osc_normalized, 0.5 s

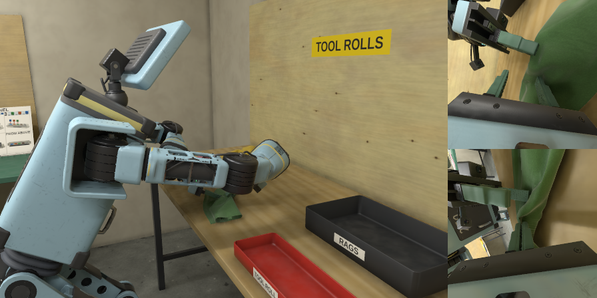R 476 -68 53, -75 18 -63, 64 0 -76, 2. L 480 -8 55, 85 -35 -40, -43 0 -90, 56. Base. Camera 11 -1136 501, 37 90 -24, 92 -39 -2

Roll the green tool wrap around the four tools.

[0.000, 0.000, 0.000, 0.000, 0.000, 0.000, 1.00, -0.009, -0.005, 0.069, 0.000, 0.000, 0.000, -0.04, 0.000, 0.000, 0.000]
